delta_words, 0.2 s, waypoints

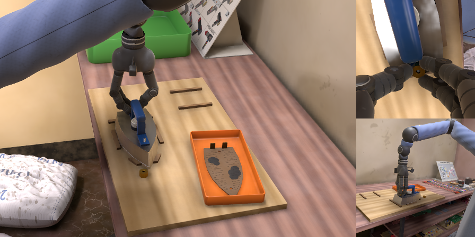R -97 740 1239, -1 100 1, -100 -1 1, 8, tips 0 -15 177, 15 15 178, -15 15 178. Base. Camera 830, 2 53 85, 100 -3 0

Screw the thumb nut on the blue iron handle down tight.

R near 1 cw 14 close 8t500524489i500483493m500482493 B500500500
